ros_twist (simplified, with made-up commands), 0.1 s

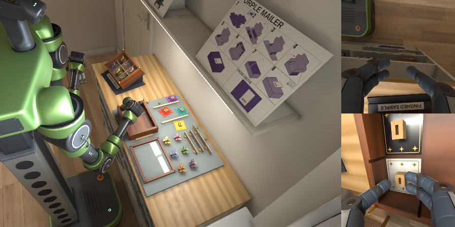R 413 219 852, 1 38 -92, 4 -92 -38, 24, tips 0 -21 145, 12 21 147, -12 20 147. L 203 540 911, 0 0 -100, 0 100 0, 28, tips 0 23 146, 12 -22 147, -12 -22 147. Base. Camera 137 -740 1982, 36 56 -75, 90 -42 11

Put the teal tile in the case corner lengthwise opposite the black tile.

right_twist: {linear: {x: 0.027, y: -0.057, z: 0.073}, angular: {x: -0.09, y: 0.00, z: 0.64}}
right_gripper: {position: 0.024}
right_thumb: {thumb_x: 0.000, thumb_y: 0.000, thumb_z: 0.000}
right_index: {index_x: 0.000, index_y: 0.000, index_z: 0.000}
right_middle: {middle_x: 0.000, middle_y: 0.000, middle_z: 0.000}
left_twist: {linear: {x: 0.088, y: -0.058, z: 0.191}, angular: {x: 0.00, y: 0.00, z: -0.27}}
left_gripper: {position: 0.029}
left_thumb: {thumb_x: 0.000, thumb_y: 0.000, thumb_z: 0.000}
left_index: {index_x: 0.000, index_y: 0.000, index_z: 0.000}
left_middle: {middle_x: 0.000, middle_y: 0.000, middle_z: 0.000}
cmd_vel: {linear: {x: 0.000, y: 0.000}, angular: {z: 0.00}}
